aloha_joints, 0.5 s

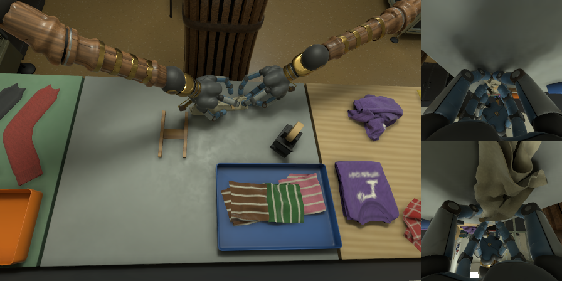R joints 38 83 -145 122 65 -6 -65, 349 6 39, -20 69 -70, -82 28 50, 61, tips 0 -41 178, 40 3 178, 0 39 178, -40 0 179. L joints 88 64 -146 132 46 -36 -68, 325 94 25, 11 -65 -75, 61 64 -46, 33, tips 0 17 179, 17 0 179, 0 -35 179, -35 0 179. Torso joints 428. Base. Camera 824 -112 800, -37 7 -93, 1 100 7
[1.531, 1.117, -2.547, 2.312, 0.805, -0.629, -1.179, 0.17, 0.000, 0.017, 0.179, 0.017, 0.000, 0.179, 0.000, -0.035, 0.179, -0.035, 0.000, 0.179, 0.661, 1.449, -2.526, 2.126, 1.126, -0.108, -1.128, 0.31, 0.000, -0.041, 0.178, 0.040, 0.003, 0.178, 0.000, 0.039, 0.178, -0.040, 0.000, 0.179, 0.428, 0.000, 0.000, 0.000]

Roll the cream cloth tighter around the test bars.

[1.529, 1.073, -2.536, 2.308, 0.786, -0.667, -1.168, 0.17, 0.000, 0.017, 0.179, 0.017, 0.000, 0.179, 0.000, -0.035, 0.179, -0.035, 0.000, 0.179, 0.658, 1.447, -2.528, 2.123, 1.126, -0.104, -1.129, 0.31, 0.000, -0.040, 0.178, 0.039, 0.000, 0.178, 0.000, 0.039, 0.178, -0.040, 0.000, 0.179, 0.428, 0.000, 0.000, 0.000]
